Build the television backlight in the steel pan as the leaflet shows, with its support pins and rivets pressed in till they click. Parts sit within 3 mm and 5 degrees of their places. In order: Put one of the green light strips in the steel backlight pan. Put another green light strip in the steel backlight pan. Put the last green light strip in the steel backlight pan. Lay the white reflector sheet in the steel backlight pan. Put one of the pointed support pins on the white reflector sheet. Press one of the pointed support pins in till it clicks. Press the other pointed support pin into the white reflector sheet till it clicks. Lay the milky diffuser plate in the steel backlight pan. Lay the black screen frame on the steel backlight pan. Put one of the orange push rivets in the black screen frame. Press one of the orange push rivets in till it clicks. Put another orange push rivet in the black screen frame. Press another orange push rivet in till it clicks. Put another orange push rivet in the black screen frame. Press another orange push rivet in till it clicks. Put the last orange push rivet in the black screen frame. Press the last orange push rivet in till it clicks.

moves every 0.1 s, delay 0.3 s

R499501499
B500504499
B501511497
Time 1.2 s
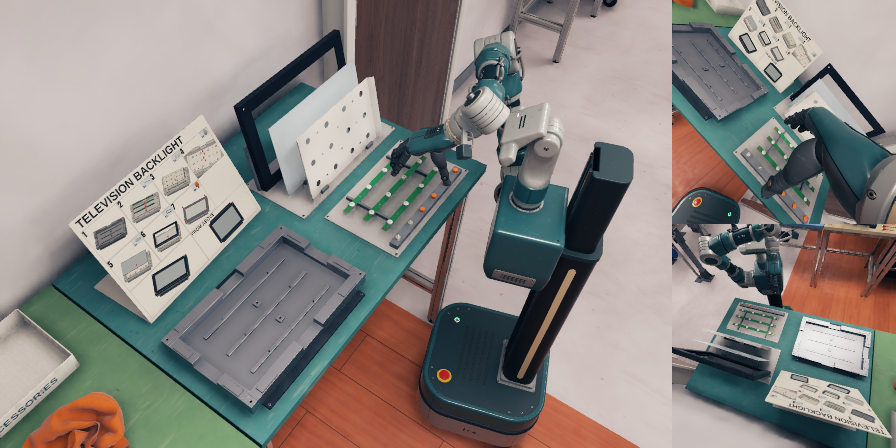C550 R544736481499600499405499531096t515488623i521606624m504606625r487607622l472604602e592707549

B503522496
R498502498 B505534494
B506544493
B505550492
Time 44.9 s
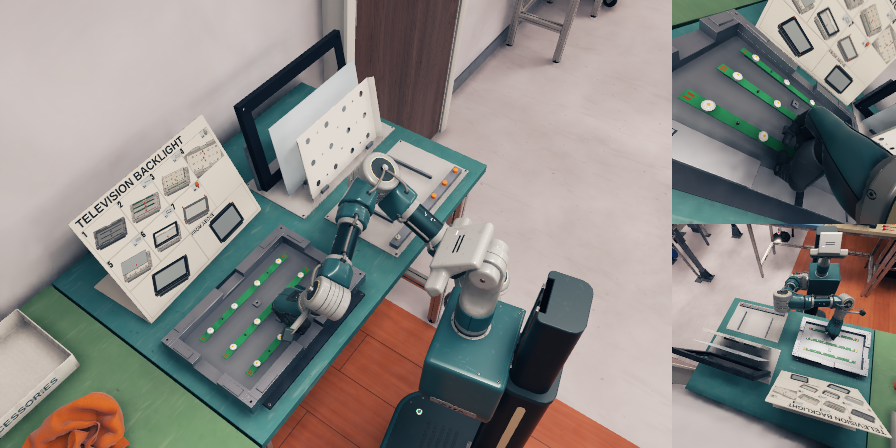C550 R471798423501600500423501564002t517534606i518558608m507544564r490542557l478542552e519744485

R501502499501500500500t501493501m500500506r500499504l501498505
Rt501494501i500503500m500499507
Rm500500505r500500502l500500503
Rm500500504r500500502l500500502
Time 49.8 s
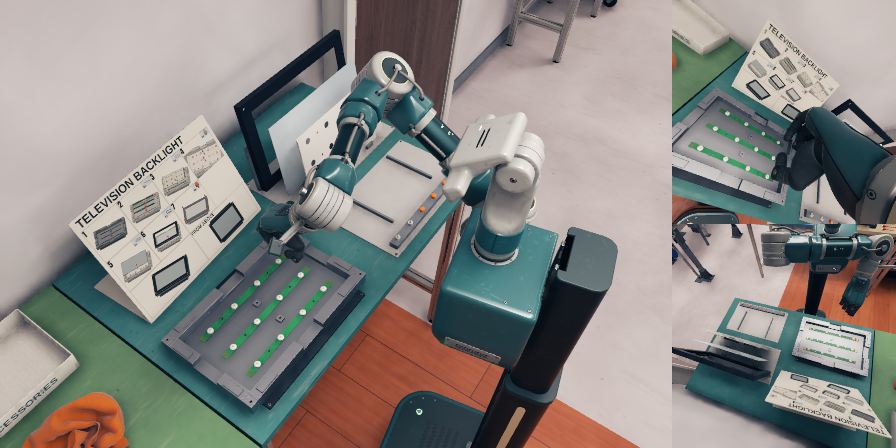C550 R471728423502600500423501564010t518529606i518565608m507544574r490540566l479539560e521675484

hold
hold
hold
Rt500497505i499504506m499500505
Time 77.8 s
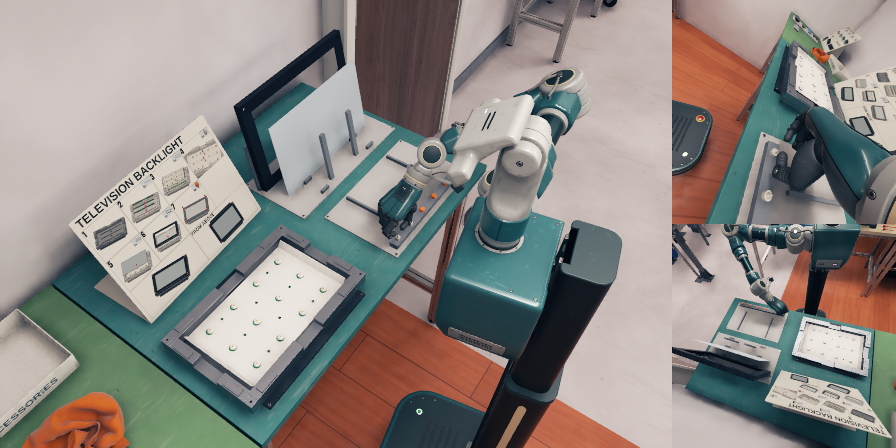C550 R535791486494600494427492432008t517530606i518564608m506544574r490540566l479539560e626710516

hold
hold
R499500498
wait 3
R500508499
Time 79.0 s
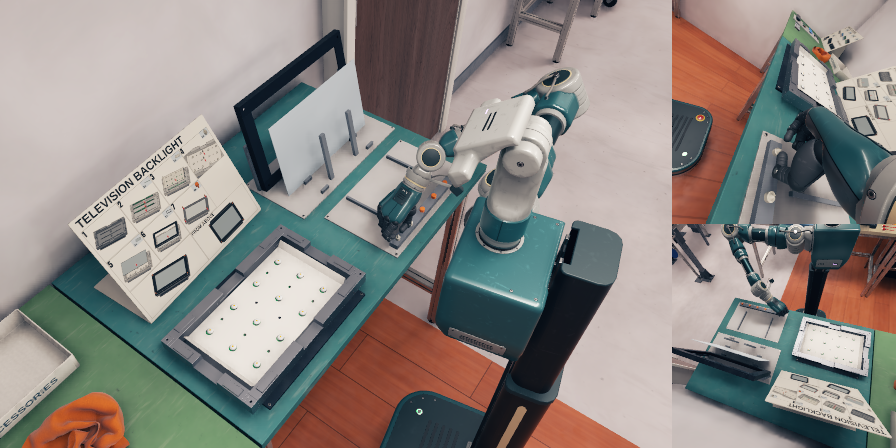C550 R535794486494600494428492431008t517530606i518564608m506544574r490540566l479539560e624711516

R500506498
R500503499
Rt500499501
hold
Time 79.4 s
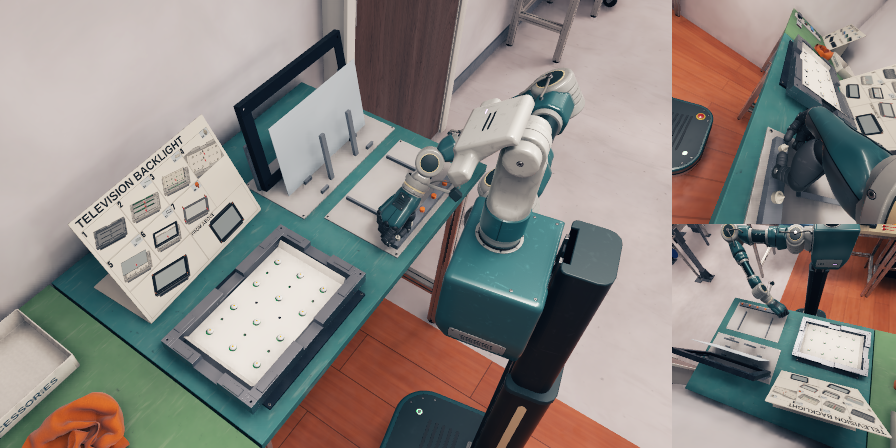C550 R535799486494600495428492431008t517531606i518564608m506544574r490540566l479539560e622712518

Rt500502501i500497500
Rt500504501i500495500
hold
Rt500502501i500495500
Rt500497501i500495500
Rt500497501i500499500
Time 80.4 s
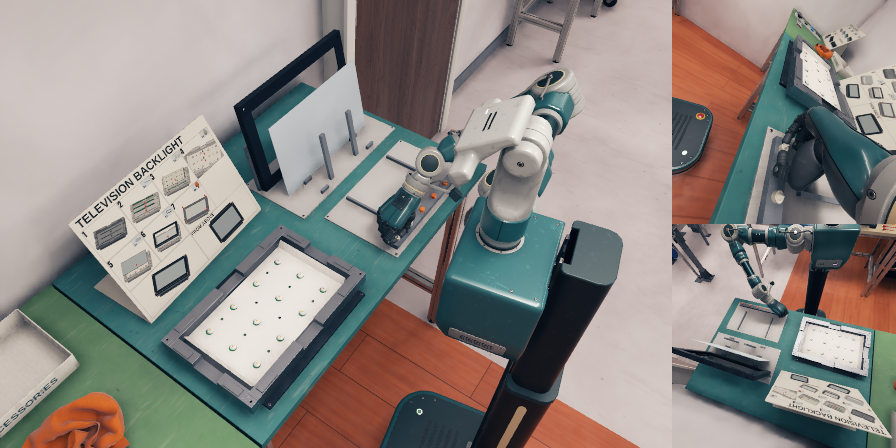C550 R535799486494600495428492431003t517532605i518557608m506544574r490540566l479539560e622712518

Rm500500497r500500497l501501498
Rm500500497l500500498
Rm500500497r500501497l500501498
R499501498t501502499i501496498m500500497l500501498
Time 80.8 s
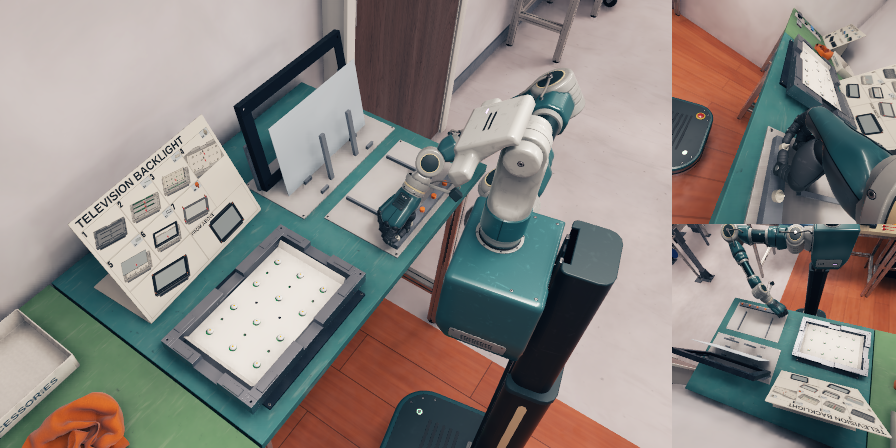C550 R535799486494600495428492432002t518534605i518557608m506544571r490540563l479539557e622712518

R499495498t500503499m500500497r500501498
R499486498m500500497r500501498l500501498
R500473498m500501498r500501498e514494491
R500464497t501505498i501495497m500501498r500501498l500501498e516494489
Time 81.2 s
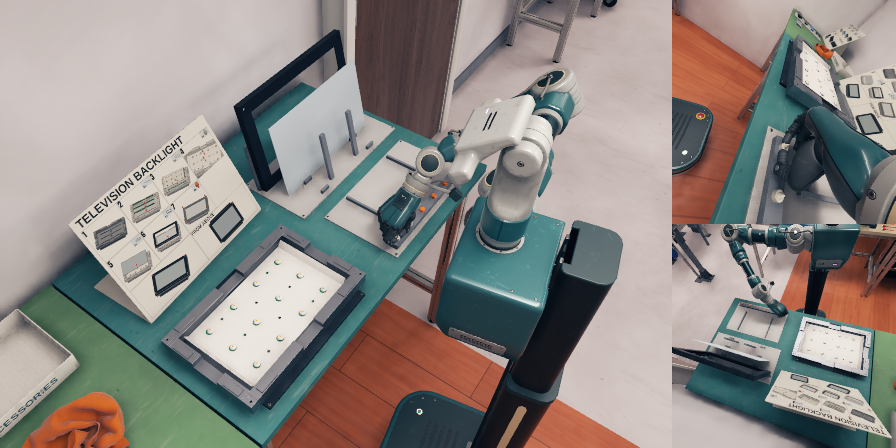C550 R535799486494600495428492432001t518534606i518557608m507544567r490541560l479540554e622712518

R497459497e514495490
R491459494e506498495
R477470486e488507507
R461484478500500499500
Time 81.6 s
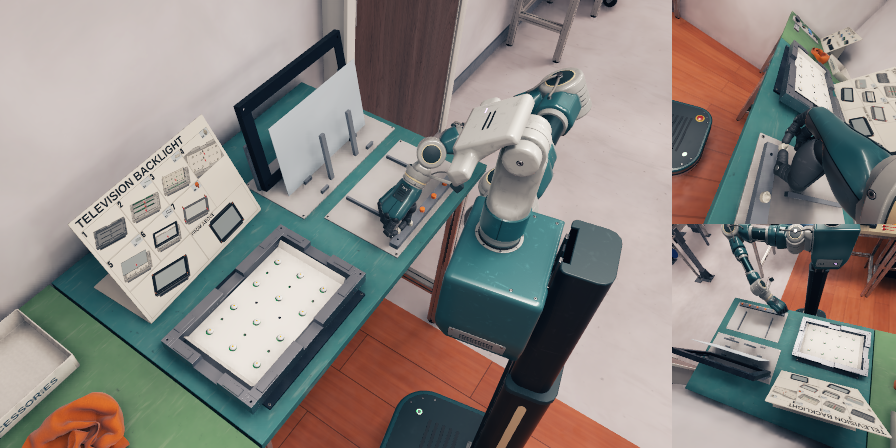C550 R535789486494600495428492432002t517534606i519557608m506545564r490542557l478542552e627710515

R451495473
R448499473i500495498m500500499r500501499
R449501472e439518521
R450501472
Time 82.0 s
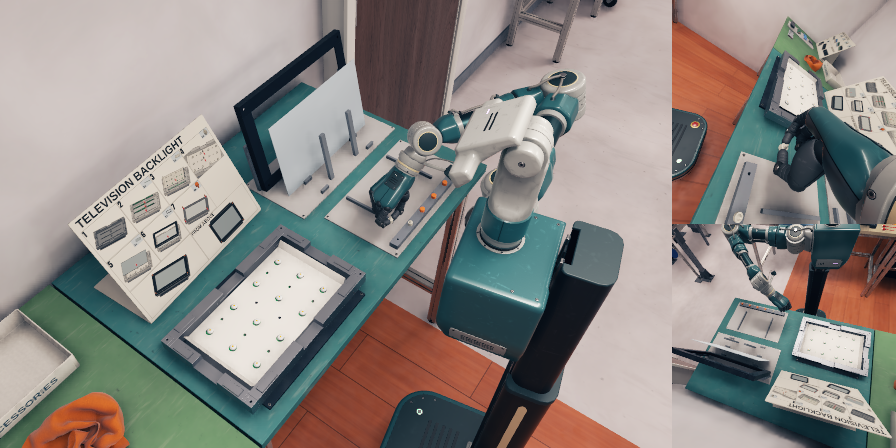C550 R526776480494600495428492432002t518534606i519557608m507545563r490542557l478542551e622713518

R450500471
R450501471
R450501472
R450501472
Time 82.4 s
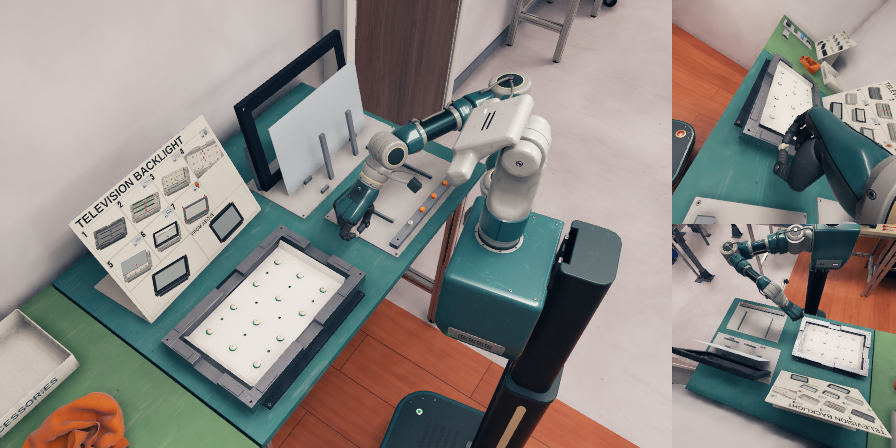C550 R505776470495600494428492431002t518534606i518557608m507545562r490543556l478542551e596721527

R450500472e441504491
R450500471
R450500472
R451501472
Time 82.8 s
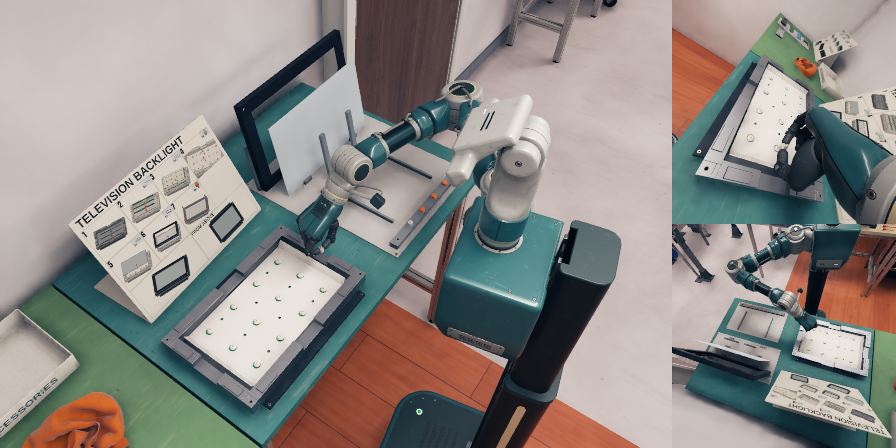C550 R485776458495600494428492431002t518534606i518557608m507545562r490543556l478542551e569727527

R451502473
R454505474
R466514480
R481525488
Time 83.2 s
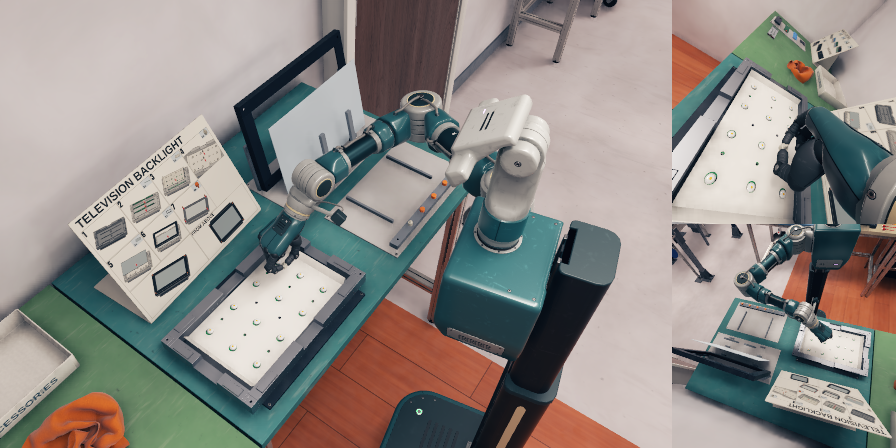C550 R464776447495600494428492431002t518534606i518557608m507545562r490543556l478542551e546729519

R493531495
R499530498e499511496
R501527499e501509498
R501524499e501508498
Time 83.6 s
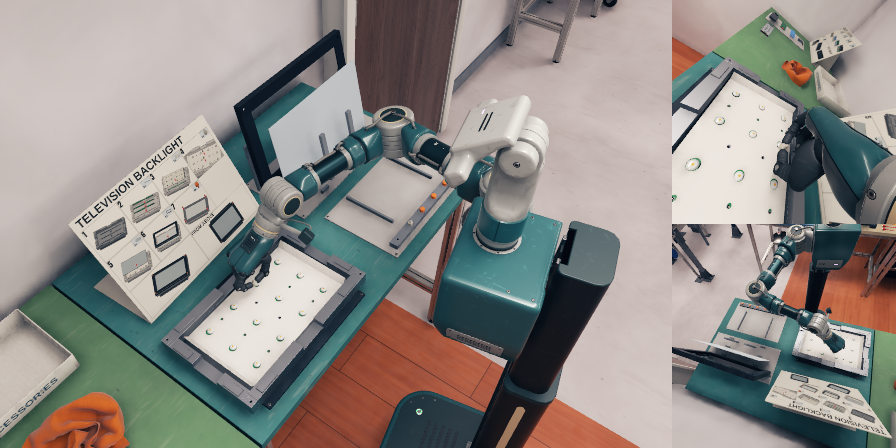C550 R449781438495600494428492431002t518534606i518557608m507545562r490543556l478542551e532732510

R500515499
R500506499
hold
hold
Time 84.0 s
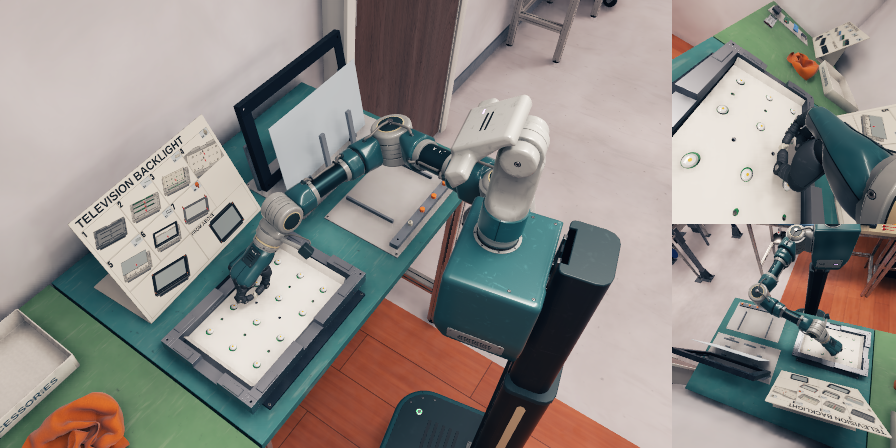C550 R449792438495600494428492431002t518534606i518557608m507545562r490543556l478542551e532737509

hold
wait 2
R501504499t500509495i501492496m500500502r500500501l501499501
R502507500t501515492i503487493
R502508500t501517490i503484491m500500501
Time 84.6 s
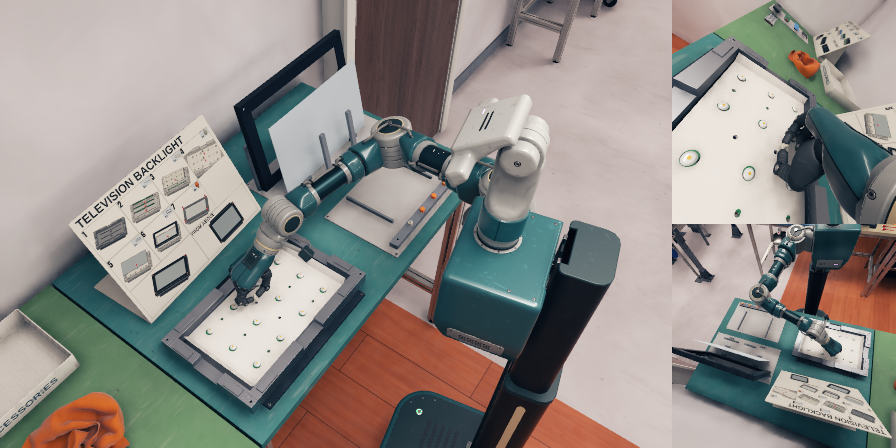C550 R449793438494600494428492431002t518534606i518557608m507545562r490543556l478542551e532738509

R501507500t502517490r499500499l500501500
R500507499i504484490m500500499l500501499
R500508498
Ri503484490
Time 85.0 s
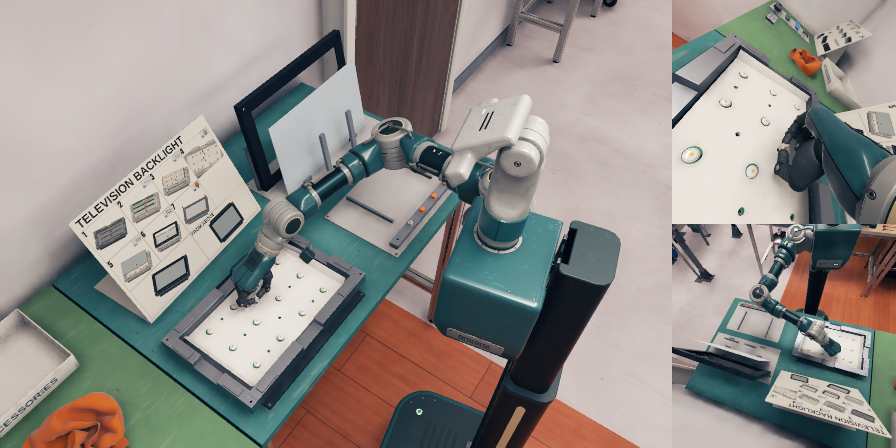C550 R449795439494600494428492432001t517535606i519557608m507545564r490543557l479541552e533739509

hold
hold
R501508499
R501511500
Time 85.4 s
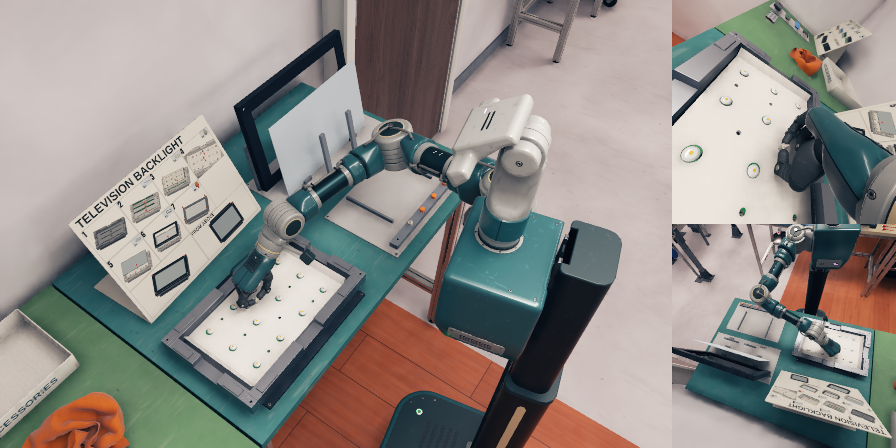C550 R449796439494600494428492432001t517534606i519557608m507545563r490543556l478542551e533740508

hold
R502509499
hold
hold
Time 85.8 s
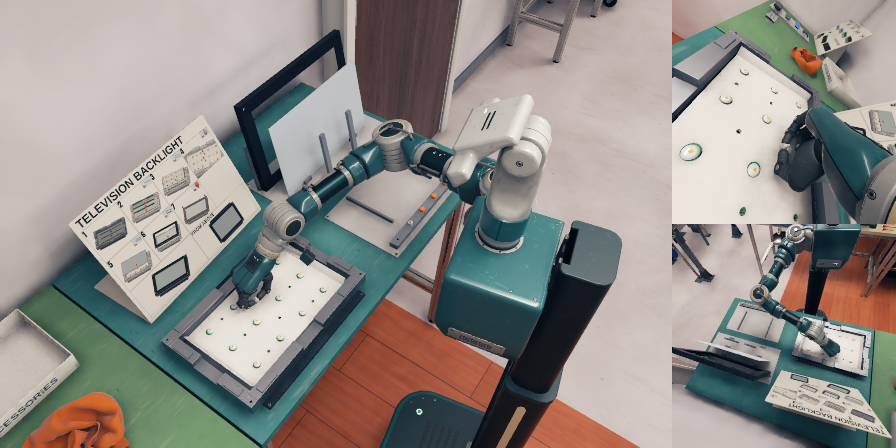C550 R449797439494600494428491432000t517535605i519556607m507545563r490543556l478542551e533740508

R501503498t501508496i501492496
R501499498t500499501i500499500
R500498498t500498501i500501500
R500498498t500497501
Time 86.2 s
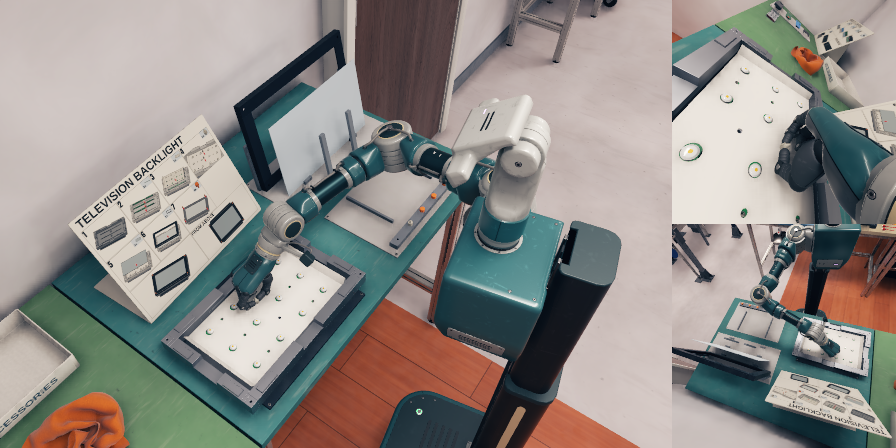C550 R449798439494600494428492431000t517536604i519556607m507545563r490543556l478542551e533740508

R501497499499500502500t500497501i500501499
R501495499497500503500i500501499
R501494500497500504500t501499499
R501493500497500504500t501500499i500503500m500500502r500499501l500499501
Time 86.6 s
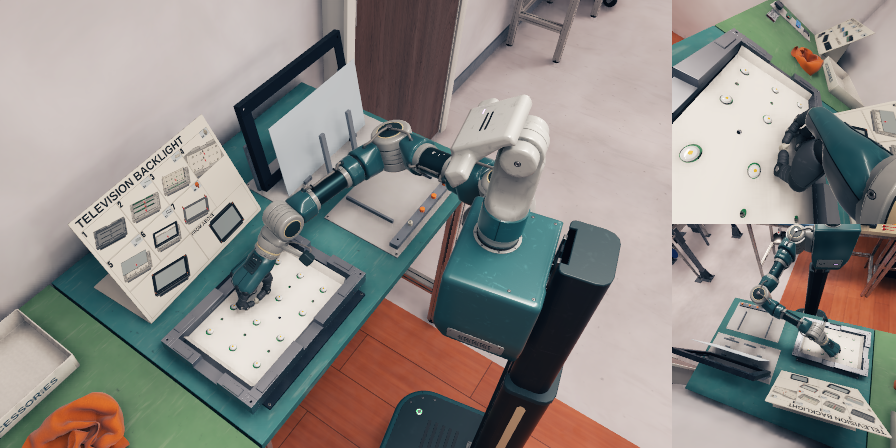C550 R449797439494600494428492431003t517533606i519558608m507545563r490543556l478542551e532740508

R501494499497500503500t501501500m500499506r500500503l500500503
R501495498497500503500m500500506r500499504l501498505
Rm500500506r501497504l500499503
Ri499501500m500500505r500498504l501498504
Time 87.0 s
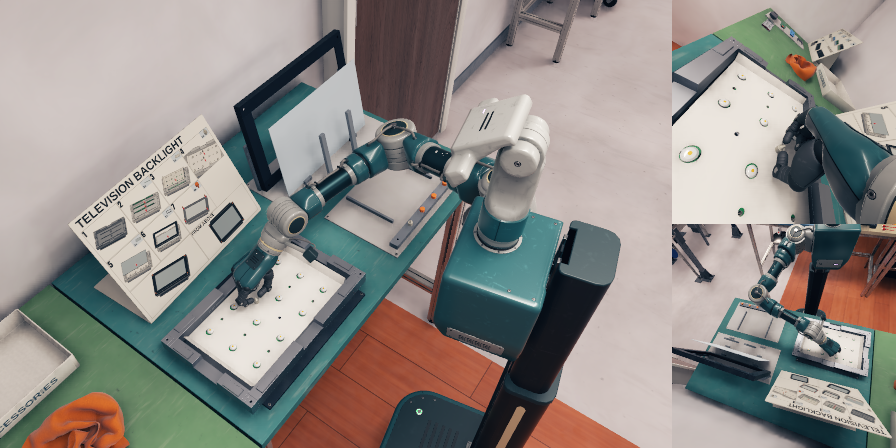C550 R449794439489599489428484432006t517532605i519561607m507544566r490542557l478541552e536741510

Rm500499504r500498504l501499504
Rr500500502l501499503
Rr500500502l500500502
Rm500500501r500500502
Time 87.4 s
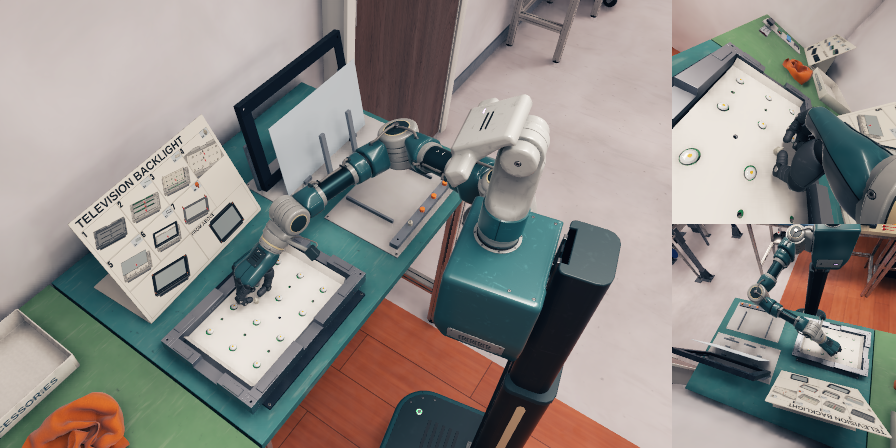C550 R449793439487598488429482432006t518532606i518562607m507544572r490540562l478539557e536741511

Rr500500502
R501501499
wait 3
Rt500505500i501495500
hold
hold
Ri500495500
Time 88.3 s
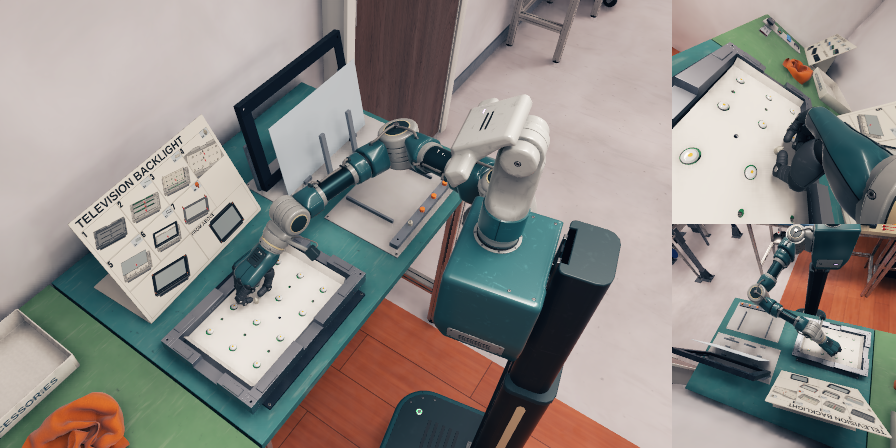C550 R449793439487598488429482432005t518532606i518562607m507543574r490540566l478539560e537741511

hold
Rt500501500i501495500
Rt500502500i501496500
Ri500497500
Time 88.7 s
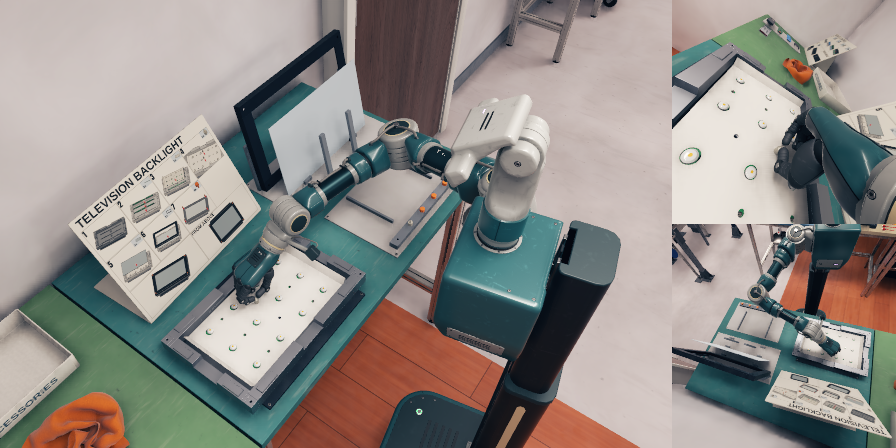C550 R449793439487598488429482432000t518537606i519555608m507543574r490540566l478539560e537741511

R501502499t500504500i499500500
R501506499t500500499i500499500
R501510499t501502498i501496498m500500499r500501499l500500499
R501513498t500503498i501494497m500500497r500500497l501500497
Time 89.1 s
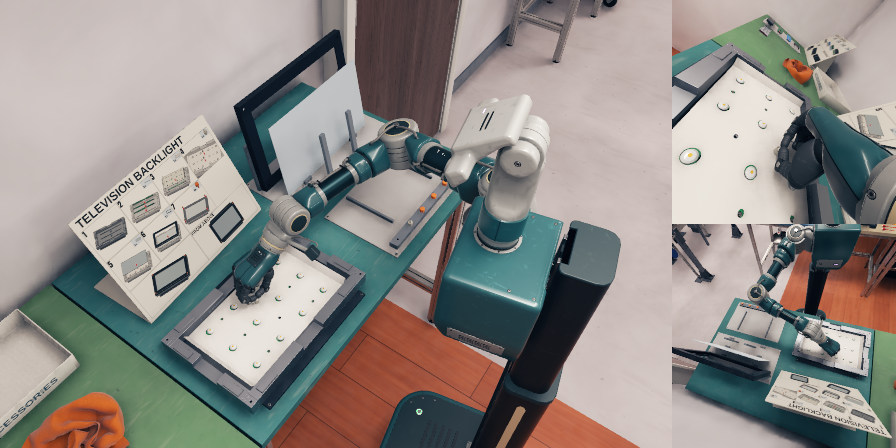C550 R449793439487598488429482432000t518538606i519552608m507543574r490540566l478539560e537741511

R501514499
R501515499m500500497r500500497l501501497
R501516499m500500497r500500497l501500498
R501516499m500500497r500500497l500500498
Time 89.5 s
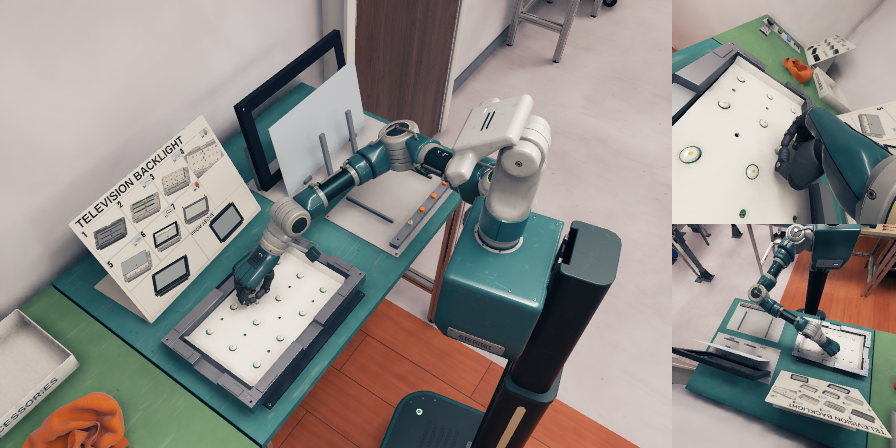C550 R449795439486598487429481432000t517538605i519553608m507543572r490540564l479539557e537742510

Rm500500497r500500497l500500498
hold
Rm500500497r500501497l500501498
R501512499t500502501i500497499m500500499r500500499l500500499
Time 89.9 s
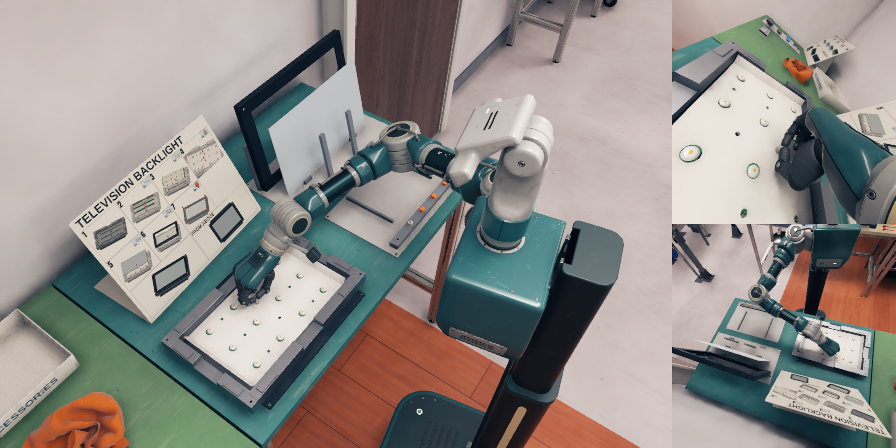C550 R449795439486598487429481433000t517538603i519554608m507543568r490540560l479540554e537743510

R501506499t500500501i500499500m500500501r500500501l500500501
R501502499t500499500i500501500m500500502
R501497498t500498501i500501500
R501495498t500497502i500503500
Rt500496501
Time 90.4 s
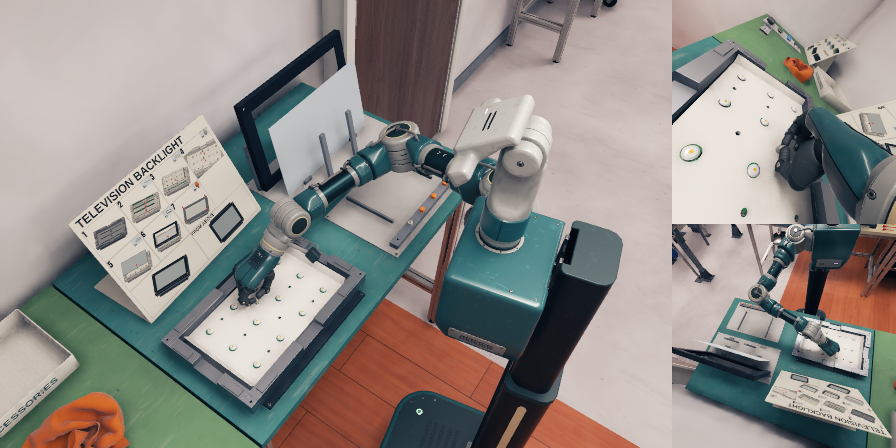C550 R449796439487598487429482432000t517538603i519555608m507543567r490540559l479540554e537743510

Rt500496501i499506500m500500502r500500502l501499502
Rt500498501m499500505l500499504
Rr500500502
Rt500503501i500495500m500500504r500500505l500500503
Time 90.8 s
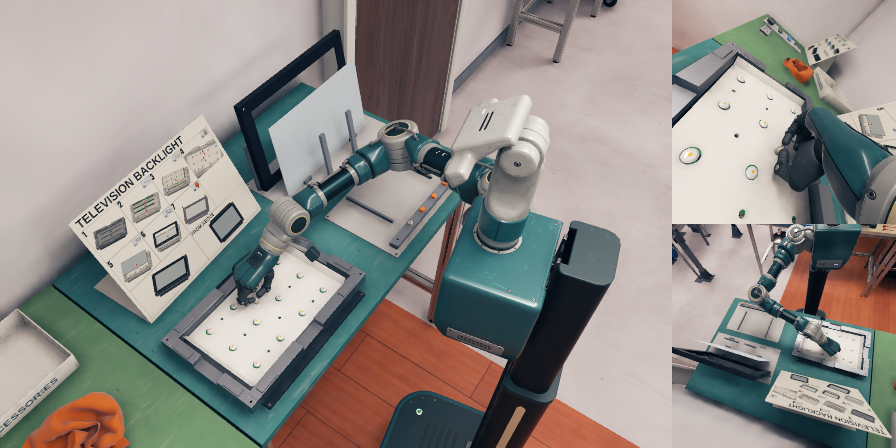C550 R449794439487598488429482432001t517534604i519557608m507544568r490540560l478540554e537742510

Rt500504501i500495500m500500502
Ri500495500
Ri500495500
Rt500501500i501495500
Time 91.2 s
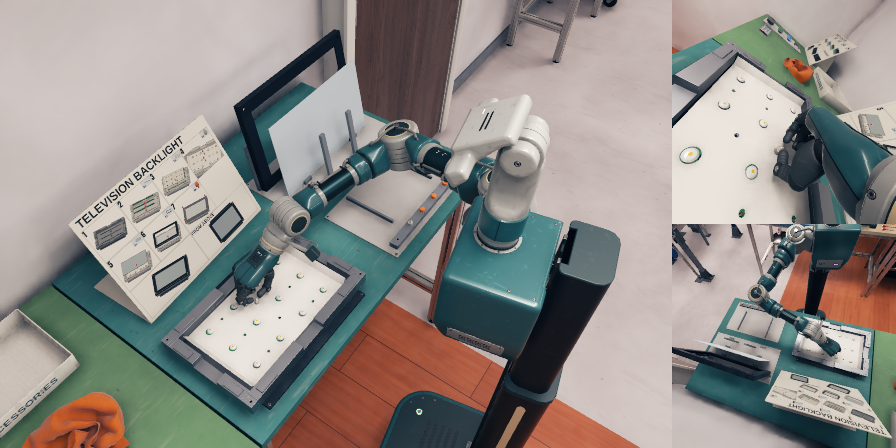C550 R449794439487598488429482432002t517534606i518559608m506543573r491540564l478539559e537742511

Rt500502500i501495499
Rt500502500
Rt500504500i500499500
R501503499t500500499i500499499
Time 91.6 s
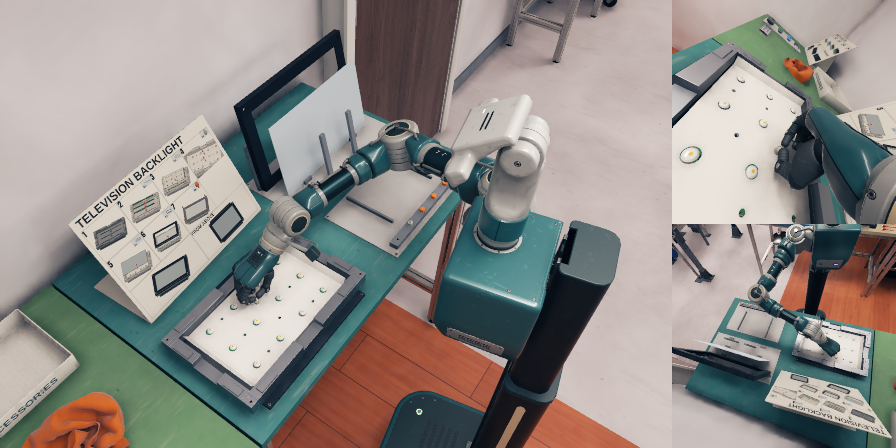C550 R449794439487598488429482432000t517537606i519553608m506543574r491540566l479539559e537742511

R501506499t501502498i501496498m500500499r500501498l500500499
R501509499t501503498i501495497m500500497r500500497l501500497
R501512499e499501499
R501515499m500500497r500500497l501501497e499501499
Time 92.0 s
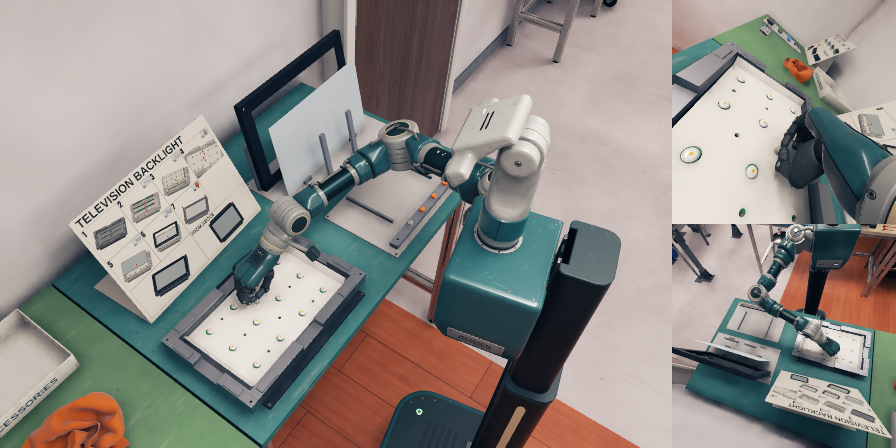C550 R449794439487598488429482432000t517538606i519553608m506543574r491540566l479539559e537742511

R501517499m500500497r500500497
R501518499m500500497l500500498
Rm500500497r499500497l500500498
R502516498
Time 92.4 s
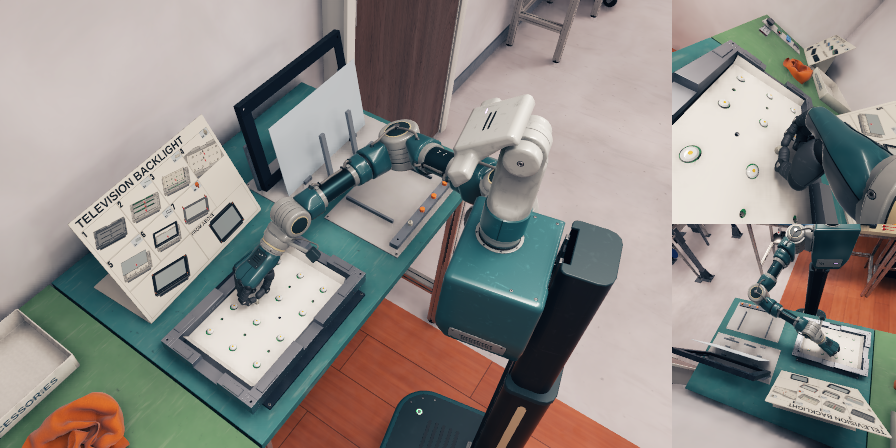C550 R449795439486598487429481433000t518538604i519554607m506543570r491540562l479540556e537742510

Rm500500497r500501497l500501498
R502515498
R502510498t500502500i500496499m500500499r500500499
R502503498t500500499i500500501m500500502r500499501l500499501
R502495498t500499499i500501500
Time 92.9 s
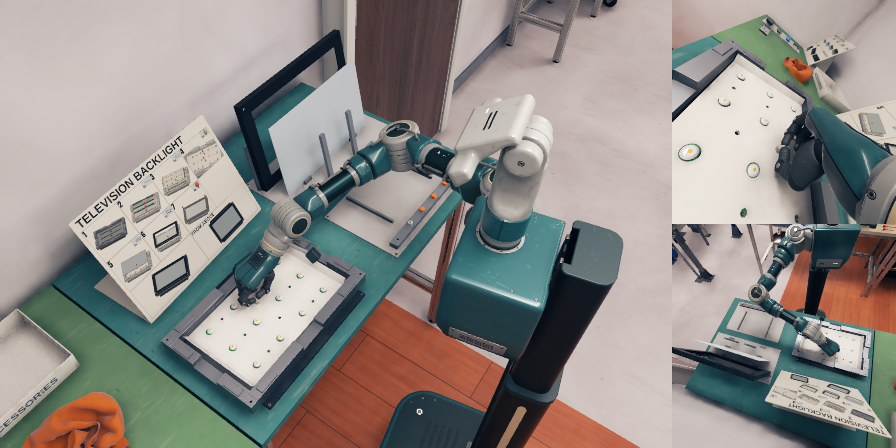C550 R449796439486598487429481433000t517537603i519555607m506543566r490540558l479540553e537742510

R502487498t500498500i500502500
R502484498i500504500r500500501
Rt500494502i499508500m500500503r500500502l500500502
Rt501495502m500500505l501499503
